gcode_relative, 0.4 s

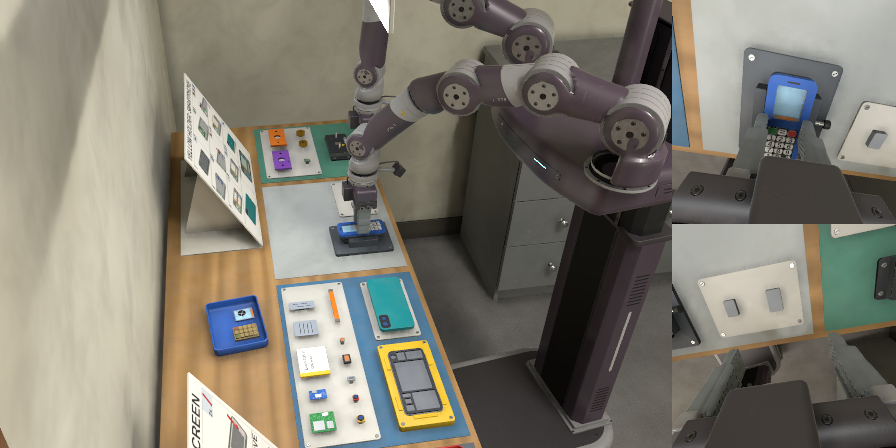R 353 -380 113, 1 1 -100, -13 -99 -1, 94. L 431 -176 51, 0 0 -100, -13 -99 0, 35. Base. Camera 882 1092 1070, -23 -76 -61, -96 29 1

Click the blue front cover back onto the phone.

T1 G91 G1 X-0.4 Y0.0 Z0.2
T2 G91 G1 X-0.2 Y0.7 Z-5.0 A0.1 B-0.1 C-0.1 S35.1
M100 (base) -0.3 0.0 0.0
